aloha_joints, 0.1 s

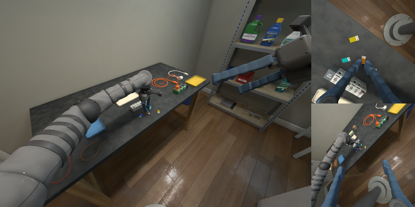R joints 83 67 -35 130 -108 106 24, 420 -213 1255, 47 49 -73, 27 -87 -41, 124. L joints 75 13 -72 57 108 -114 -30, 663 100 890, 0 -1 -100, -95 32 0, 8. Camera 104 5 1435, 76 5 -65, 6 -100 0
[1.304, 0.234, -1.257, 0.997, 1.886, -1.997, -0.524, 0.06, 1.453, 1.166, -0.619, 2.261, -1.890, 1.854, 0.423, 1.00]

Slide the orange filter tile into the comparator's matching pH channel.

[1.303, 0.225, -1.260, 0.988, 1.880, -2.000, -0.540, 0.07, 1.451, 1.167, -0.617, 2.261, -1.888, 1.853, 0.422, 1.00]
